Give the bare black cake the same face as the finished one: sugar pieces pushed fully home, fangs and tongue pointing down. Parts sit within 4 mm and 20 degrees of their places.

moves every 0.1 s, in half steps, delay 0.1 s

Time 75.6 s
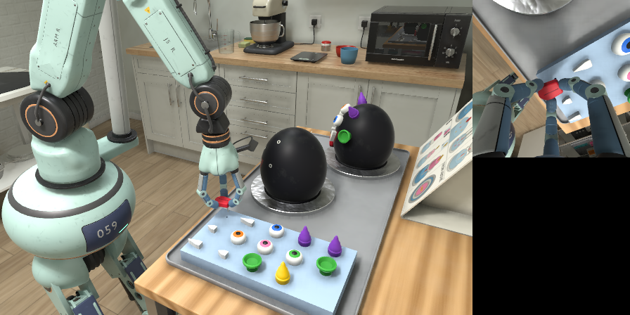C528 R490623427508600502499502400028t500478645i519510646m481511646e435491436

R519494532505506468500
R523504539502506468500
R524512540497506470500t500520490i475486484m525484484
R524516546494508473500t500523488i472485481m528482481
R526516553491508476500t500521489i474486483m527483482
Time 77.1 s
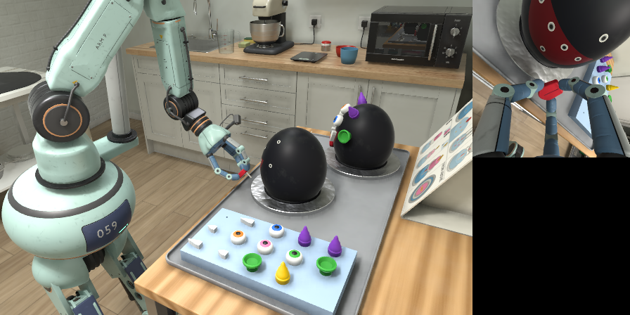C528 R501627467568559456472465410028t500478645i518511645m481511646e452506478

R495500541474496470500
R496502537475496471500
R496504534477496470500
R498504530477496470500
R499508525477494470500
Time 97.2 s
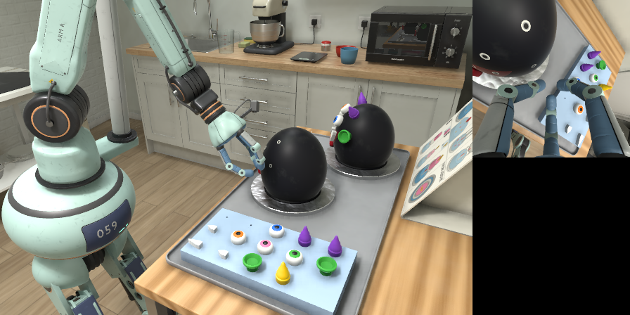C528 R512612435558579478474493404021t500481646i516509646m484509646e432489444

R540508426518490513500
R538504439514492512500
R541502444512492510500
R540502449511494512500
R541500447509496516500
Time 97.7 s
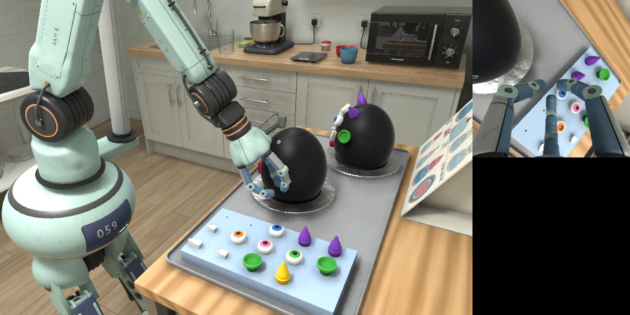C528 R523613418550587494482504402021t500481646i516509646m484509646e438493434

R541500447508496517500
R551500440507496521500
R567498431506496530500
R571500430503498535500
R568502435502500537500
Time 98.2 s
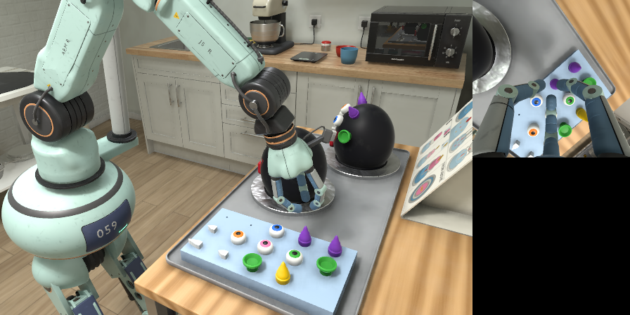C528 R537613402527596502484506401021t500481646i516509646m484509646e453505425

R559502449499500534500
R546506464498500530500
R532512478497500523500
R519518488498500516500
R509518495497500508500
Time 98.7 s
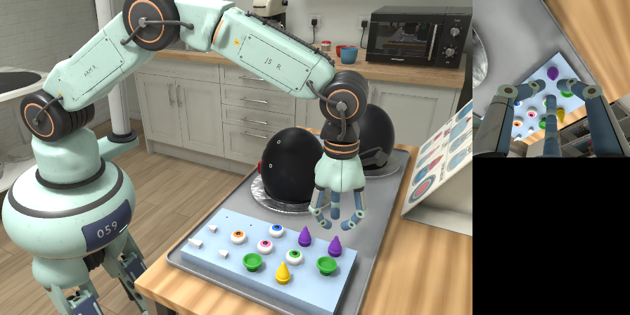C528 R547615392501600501483501401021t500481646i516509646m484509646e470526420

R503520497
R500514500
hold
hold
R501502501t500497500i503502500m497502500
Rt500491500i508505500m491505500
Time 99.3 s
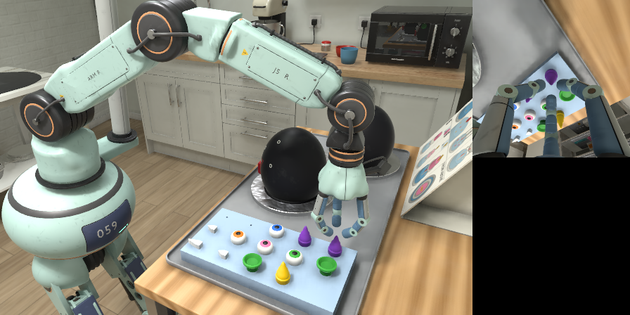C528 R548618392500600500483499401021t500481646i516509646m484509646e471528420

R501504499
R501508499501500499500
R500530500
R499550501
R500548500
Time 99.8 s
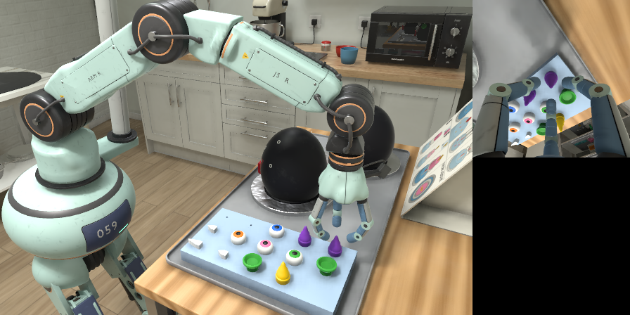C528 R548623392500600500483500401040t500472646i524514646m476514646e473531419

R500536500
R500524500
R500514500
hold
R500502500
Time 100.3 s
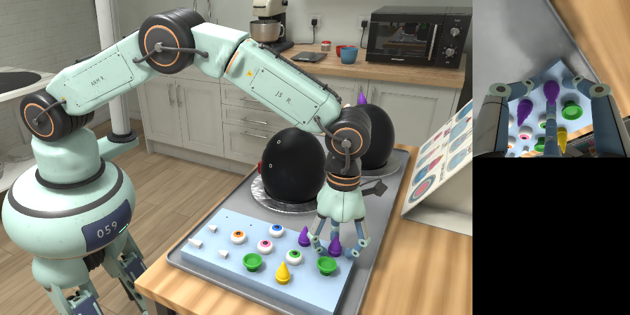C528 R548631392500600500483500401040t500472646i524514646m476514646e474533418

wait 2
Rt500504500i496498500m503498500
hold
Rt500504500i496498500
Rt500504500i496497500m503498500
Rt500504500i496497500m503498500
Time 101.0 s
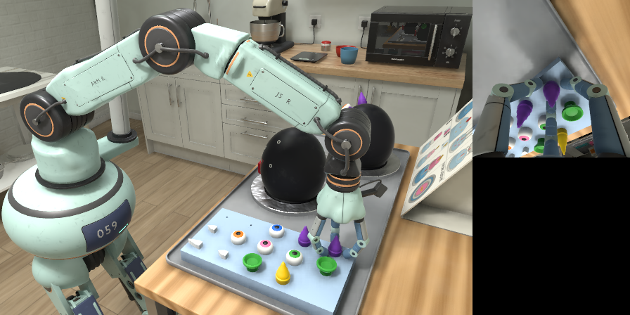C528 R548631392500600500483500401032t500476646i520512646m478512646e474533418

Rt500504500i496497500m503498500
Rt500504500i496498500m503498500
Rt500504500i499500500m503498500
Rt500504498i493496497m506497498
Rt500515492i480488488m519489489
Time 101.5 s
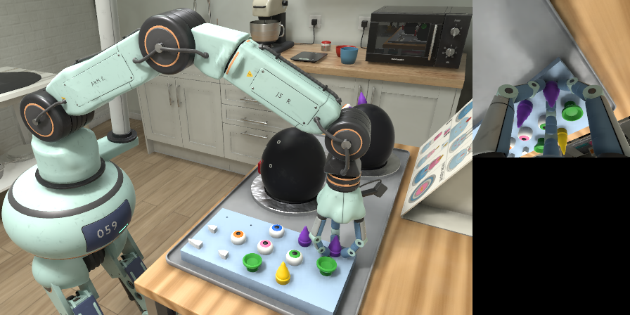C528 R548631392500600500483500401024t500481647i517510647m481511647e474533418

Rt500520489i474484482m525486484
hold
R499492501i476486484
R500476500
R500462503499500501500
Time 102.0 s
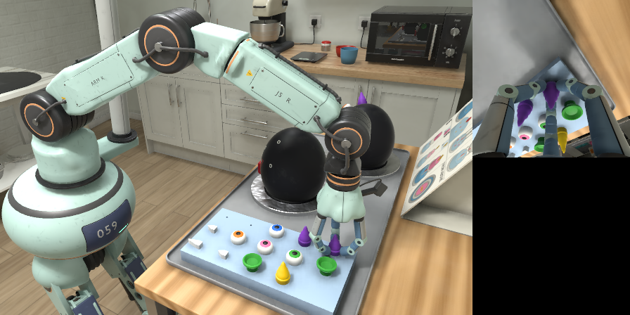C528 R548629392501600500483500401021t500483645i515509646m483510646e473532419

R501458507
R502456520494498503500
R503448538489498505500
R507438560483498505500
R507436577480496505500
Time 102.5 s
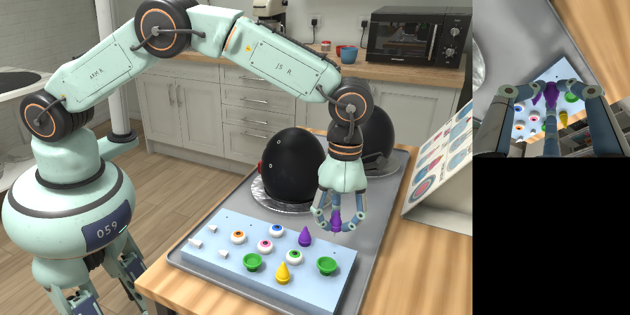C528 R549615400498600492484492402021t500483645i515509646m483510646e471525426

R506436588480496505500
R503440593483498505500
R502442598482496504500
R500446599482496504500
R497448599482496504500
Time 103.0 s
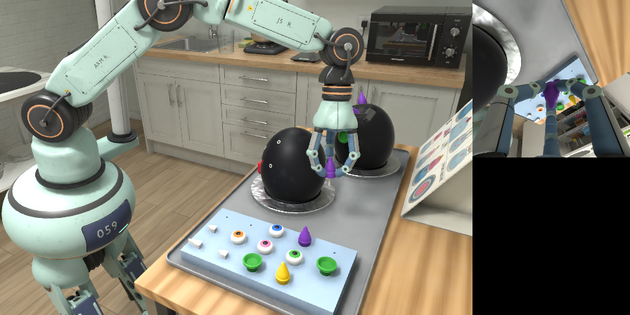C528 R549599425495596474488473404021t500483645i515509646m483510646e469517443

R496452600480496502500
R493456600482496501500
R490460603482496501500
R487466603480496502500
R483474604479496501500
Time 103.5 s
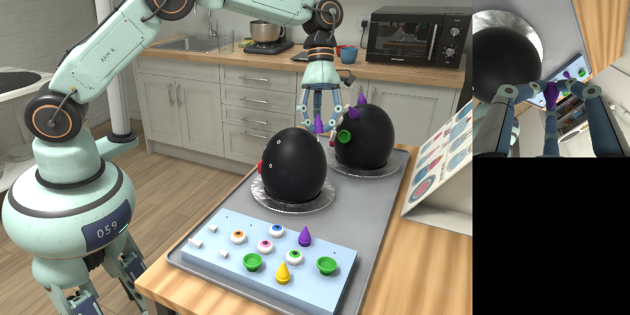C528 R546587452495590456493456411021t500483645i515509646m483510646e467515460

R479482608479496501500
R475494607480496499500
R472506598480496499500
R474514586479498501500
R479520565482498501500
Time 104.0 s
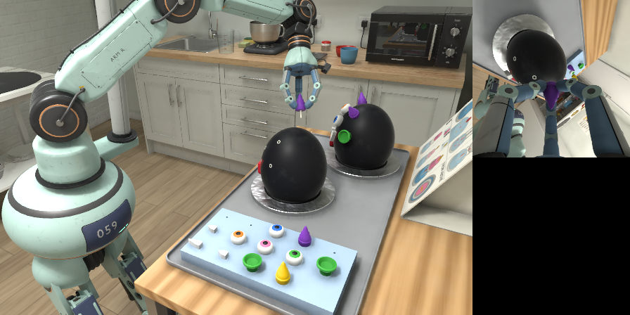C528 R539585479497579439495439421021t500483645i515509646m483510646e467520478

R482528539484498501500
R488526514490500501500i476487485
R496520496
R499514490
R499506493
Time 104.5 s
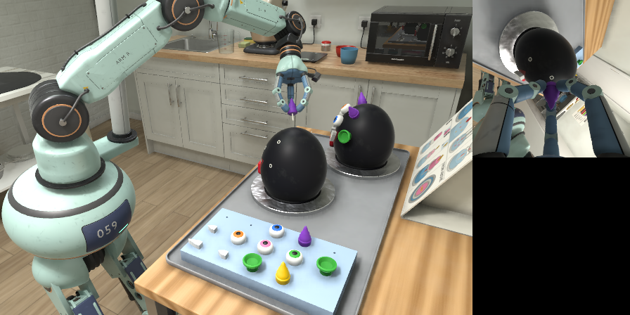C528 R537591483497574433496432426021t500483645i515509646m482510646e467524483

hold
hold
R499504496
R497508489
R498508486
R497508489
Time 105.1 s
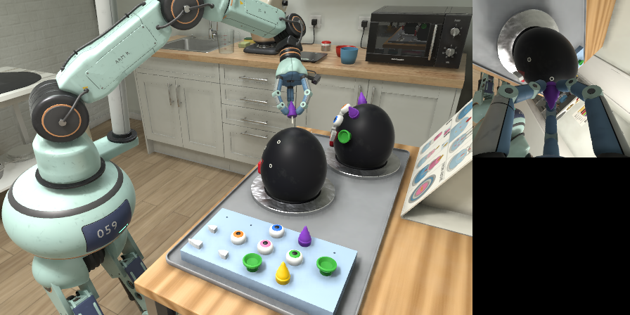C528 R536592481497574433496433426021t500483645i515509646m482510646e467523481

R499508490
R500508492
R500508494
R500508494
R499506493m525486484
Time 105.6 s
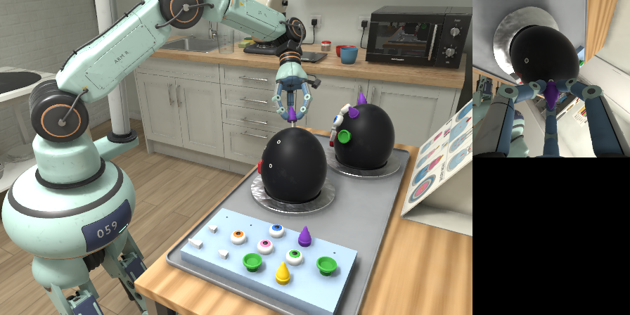C528 R536594479497574433496433426021t500483645i515509646m482510646e467523480

R499506493
hold
hold
hold
R499506496
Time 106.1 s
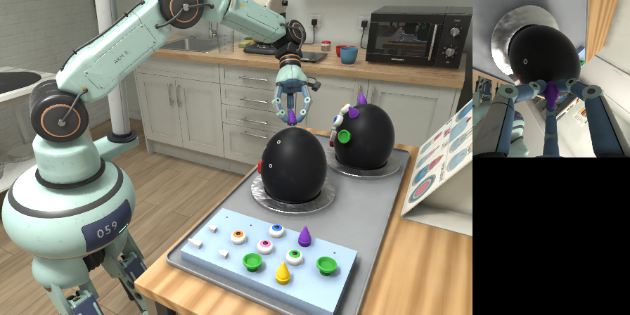C528 R536595478497574433496433426021t500483645i515509646m482510646e467522480

R499510490
R500512489
R499510490
R499510490
R499510490
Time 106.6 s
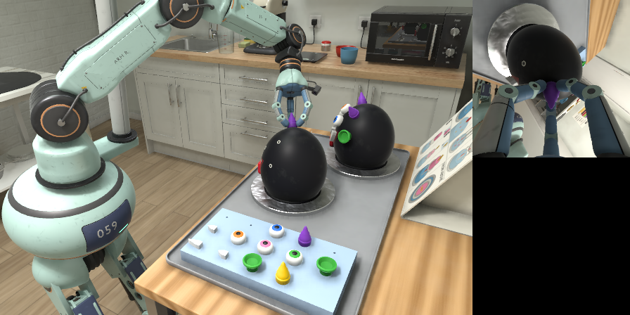C528 R536598476497574433496433426021t500483645i515509646m483510645e467522479

R499514487t500521488i473486482m527485481
R499516484t500523487i470484479m530483478
Rt500525484i467481474m532481476
hold
Rt500525485
hold
R499512487
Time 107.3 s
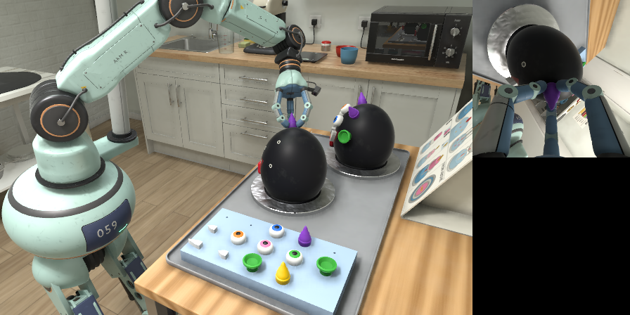C528 R536598475497574433496433426020t500484645i515509645m483510645e467522478

R499508490
R500504494
R500498500
R500494503
R500494503
hold
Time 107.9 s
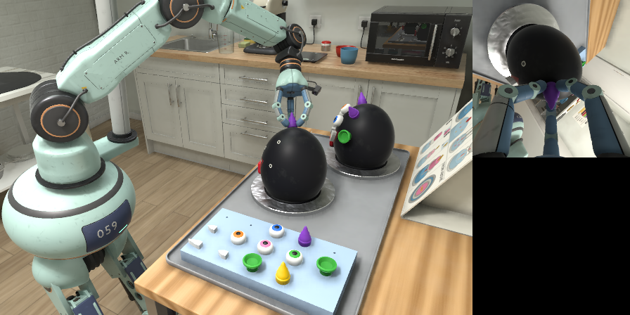C528 R536597476497574433496433426020t500483645i515508645m483510645e467522479

hold
hold
R500496503
R498496504
R499502499
R499510490t500521489i473485482m526485483
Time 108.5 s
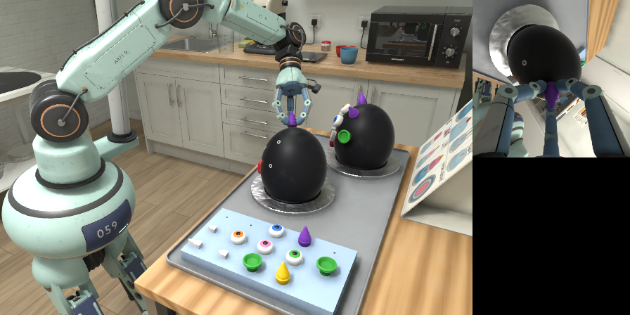C528 R536597476497574433496433426020t500483645i515508645m483510645e467522479

R499516484t500518491i477487485m523487486
R499516484t500519489i475486483m525486484
R498518483t500522487i472484480m528484481
R499522482t500524486i469482476m530482478
R499520482t500525485i467481475m531481477
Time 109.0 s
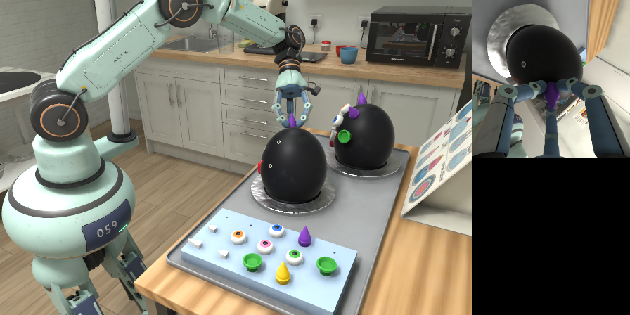C528 R536599475497574433496433426020t500484644i515509645m483510644e467522478

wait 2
R499512487
R499506493
R500500500
R500496503
R500494503
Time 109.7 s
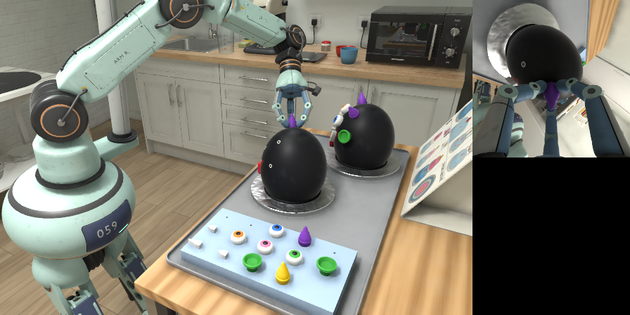C528 R536598475497574433496433426020t500483645i515508645m483510645e467522479

Rt500523487i470484478m529484480
Rt500526484i468482474m532482476
hold
Rt500520489i474486483m525486484
Rt500507497i491495496m509495496
Rt500499500i501500500m499500500
Rt500497500i502501500m498501500
Rt500496499i504502499m496502499
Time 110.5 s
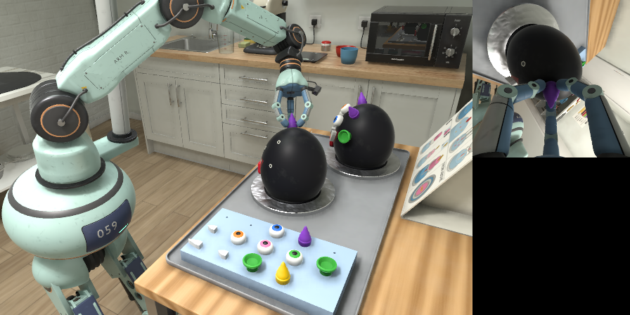C528 R536598476497574433496433426025t500480646i517509646m481511646e467522479

Rt500492500i508505500m493505500
Rt500492501m494504501
Ri505504501m497502501
R500500503
R501488513
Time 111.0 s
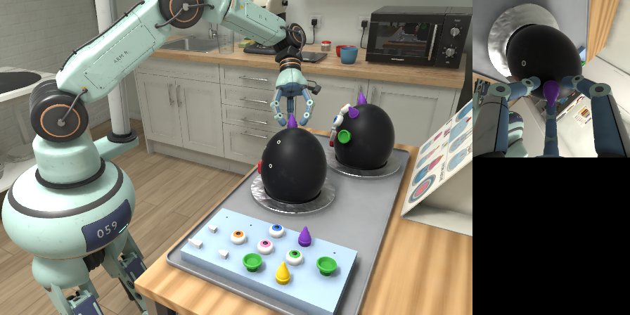C528 R536597476497574433496433426041t500471646i525514646m475514646e467522479

R501474524
R501468530
R501466533
R498464527506498497500
R490462518513496496500
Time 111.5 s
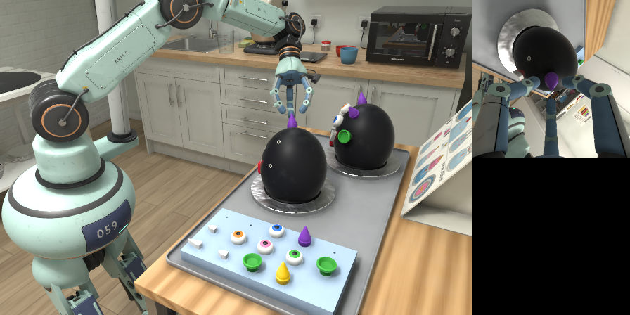C528 R536589483498575434496434425041t500471646i525514646m475514646e466522482

R470466492521496496500
R453476462527500496500
R447490432528502498500
R448506414527502502500
R453516407524502502500
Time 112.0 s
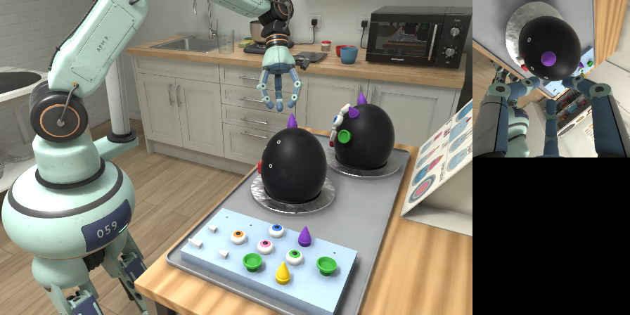C528 R525585472500588453495453412041t500471646i525514646m475514646e452502466

R457522406521504502500
R461526407518504502500
R464530407518504502500
R466532406518506502500
R466534406517506500500
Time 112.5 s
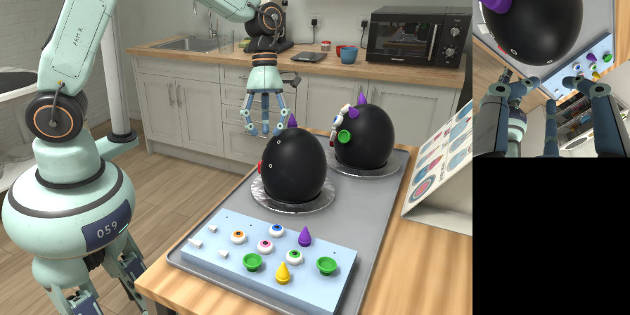C528 R514593446498595470492470405041t500471646i525514646m475514646e441493450

R468538409516504499500
R468542406516504499500
R468544409516504499500
R468544411516506499500
R470546413516506499500
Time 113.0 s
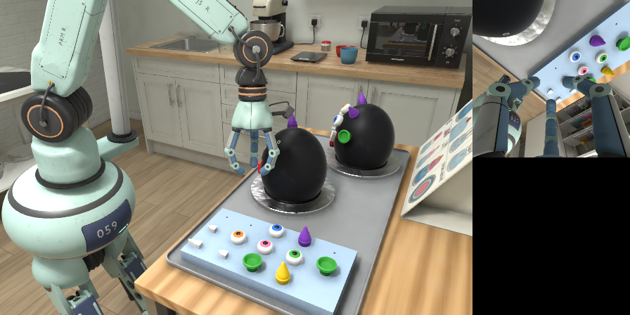C528 R505605422498599486488486402041t500471646i525514646m475514646e438492438

R471548417514504498500
R472550427514504498500
R477548444513504499500
R484544463509502497500
R489540477506502497500
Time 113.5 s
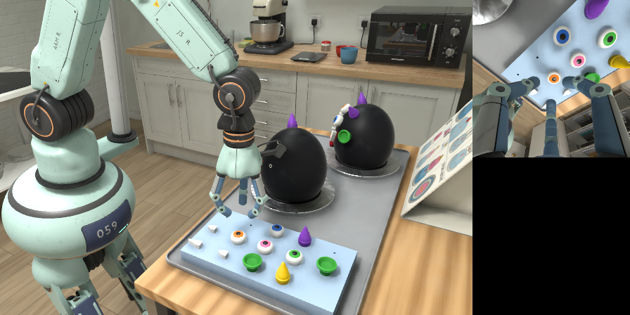C528 R499618405500600499484499401041t500471646i525514646m475514646e442496428

R496530490
R499522499
R500510500
hold
R500500500
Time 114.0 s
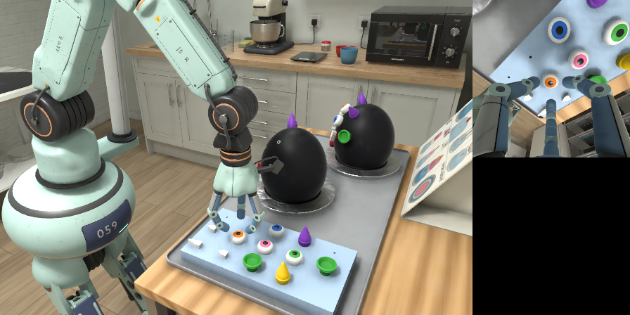C528 R499623404500600500483500401041t500471646i525514646m475514646e444498426

hold
R501502501
R499514501
R499524501501500501500
R499530501
R500532500
R500526500
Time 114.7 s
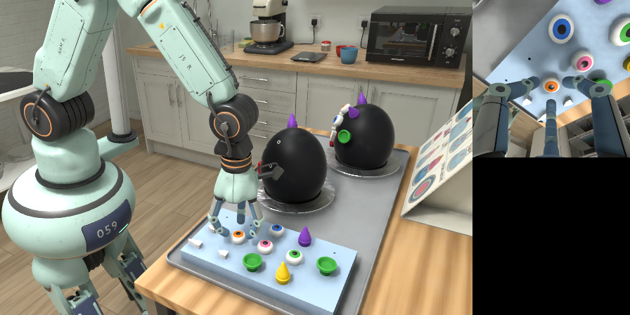C528 R499629404499600500483500401041t500471646i525514646m475514646e448501424

R500516500
R500508500
hold
hold
Rt500505500i496498500m503498500
hold
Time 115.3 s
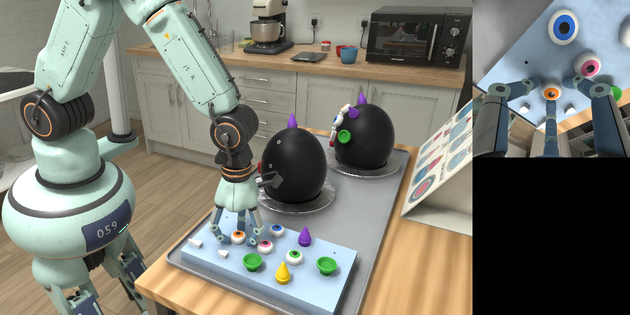C528 R499632404499600500483500401041t500471646i525514646m475514646e449502424

Rt500505500i496498500m503498500
Rt500505500i496498500m503498500
Rt500505500i496498500m503498500
Rt500500501i498499500m499501500
Rt500503498i495497497m505498498
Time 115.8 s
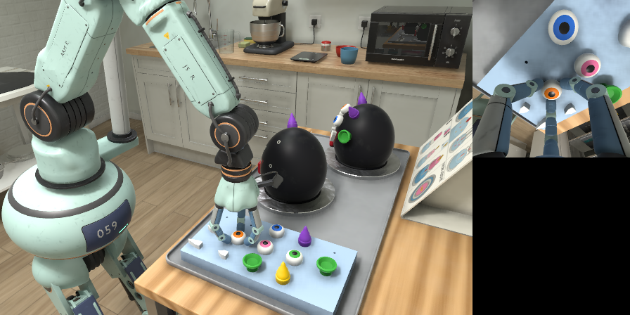C528 R499632404499600500483500401031t500478647i520512647m478512647e449502424

Rt500507496i490494495m510494495
R500498500m510494496
R500484500i492495496
R500470500
R500462500
